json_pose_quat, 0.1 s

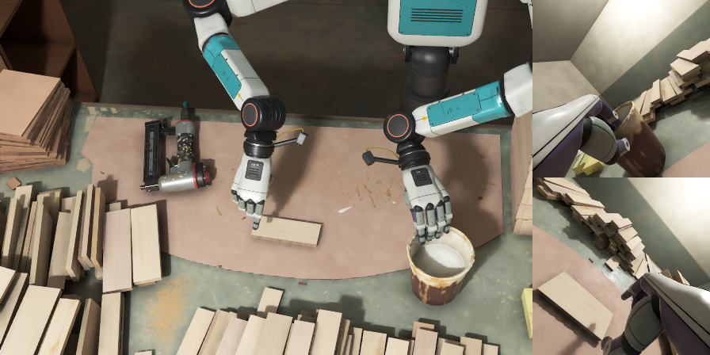R 538 -354 77, -1 -9 -100, 100 -7 0, 42, tips 15 6 122, 15 89 122, 6 36 87, -9 32 79, -18 32 71. L 593 -6 112, 46 16 -87, -82 -30 -49, 3, tips 15 -39 122, 21 -61 122, 4 -53 123, -13 -55 120, -28 -67 107. Camera 1421 -68 1323, -61 -18 -78, -17 98 -10
{"right": {"position": [0.538, -0.354, 0.077], "rotation": [0.029, 0.730, 0.682, -0.033], "gripper": 0.042, "thumb": [0.015, 0.006, 0.122], "index": [0.015, 0.089, 0.122], "middle": [0.006, 0.036, 0.087], "ring": [-0.009, 0.032, 0.079], "little": [-0.018, 0.032, 0.071]}, "left": {"position": [0.593, -0.006, 0.112], "rotation": [0.207, -0.792, 0.555, -0.148], "gripper": 0.003, "thumb": [0.015, -0.039, 0.122], "index": [0.021, -0.061, 0.122], "middle": [0.004, -0.053, 0.123], "ring": [-0.013, -0.055, 0.120], "little": [-0.028, -0.067, 0.107]}}

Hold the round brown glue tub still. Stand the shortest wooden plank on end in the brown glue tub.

{"right": {"position": [0.536, -0.360, 0.062], "rotation": [0.035, 0.735, 0.676, -0.036], "ring": [-0.009, 0.031, 0.078]}, "left": {"position": [0.593, -0.006, 0.113], "rotation": [0.209, -0.792, 0.554, -0.148], "gripper": 0.000, "thumb": [0.015, -0.050, 0.117], "index": [0.021, -0.056, 0.121], "middle": [0.004, -0.049, 0.121], "ring": [-0.013, -0.054, 0.120], "little": [-0.028, -0.066, 0.107]}}
